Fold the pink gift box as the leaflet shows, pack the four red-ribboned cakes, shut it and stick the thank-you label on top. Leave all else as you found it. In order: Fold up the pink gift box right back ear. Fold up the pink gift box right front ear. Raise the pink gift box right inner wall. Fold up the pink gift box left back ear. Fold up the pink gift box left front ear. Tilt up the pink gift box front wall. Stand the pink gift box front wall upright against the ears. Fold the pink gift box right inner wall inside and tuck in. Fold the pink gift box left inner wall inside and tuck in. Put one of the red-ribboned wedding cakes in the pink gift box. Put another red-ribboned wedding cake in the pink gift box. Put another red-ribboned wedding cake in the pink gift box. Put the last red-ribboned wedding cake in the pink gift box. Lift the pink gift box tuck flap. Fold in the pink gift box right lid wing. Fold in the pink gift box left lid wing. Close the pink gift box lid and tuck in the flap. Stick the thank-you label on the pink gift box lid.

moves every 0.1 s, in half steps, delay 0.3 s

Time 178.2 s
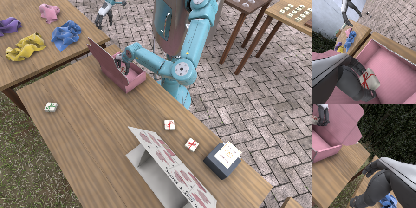C556 R424686529490599489434486427073t515503624i521590626m504591625e468622618 L460701441491599490570500429050t514487625i521423625m504422625e535641384

L501548502
L503538501
L500532500
L500518500
L500506500t501493499i500504500
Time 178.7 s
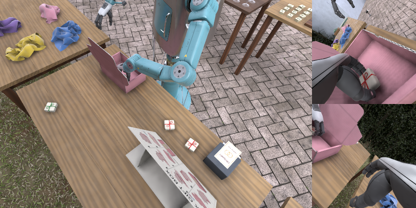C556 R424686529490599489434486427073t515503624i521590626m504591625e468622618 L459717441491599490571500429050t514487625i521423625m504422625e536647388

hold
hold
hold
Lt500497500i500502500m500501500
Lt500500501i500500499m500501500
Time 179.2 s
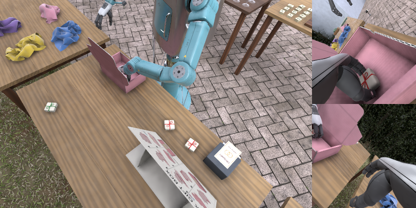C556 R424686529490599489434486427073t515503624i521590626m504591625e468622618 L460721441490599490571500429050t515487624i521423626m504422625e536649389

Lt500501500i500499500m500499500
Lt500501500i500498500m500498500
Lt500502500i500497501m500497500
Lt500503500i500497500m500497500
Lt500505500i500493500m500493500
Lt501503500
